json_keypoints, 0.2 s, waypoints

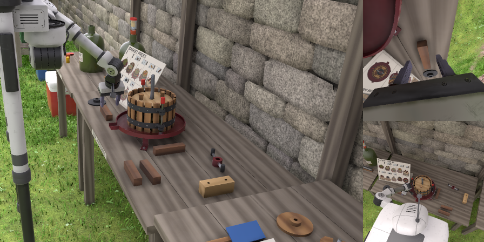R 556 334 92, 2 40 -91, -100 0 -2, 63. Base. Camera 61 -1405 794, 42 82 -40, 90 -42 7
{"arm": {"points": [554.0, 285.4, 201.5, 597.7, 333.8, 92.6, 515.2, 333.9, 90.8]}, "base": [0.0, 0.0, 0.000]}

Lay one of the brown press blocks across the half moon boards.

{"arm": {"points": [551.0, 291.1, 186.6, 595.0, 339.1, 77.7, 512.6, 343.5, 77.6]}, "base": [0.1, 0.2, 0.000]}
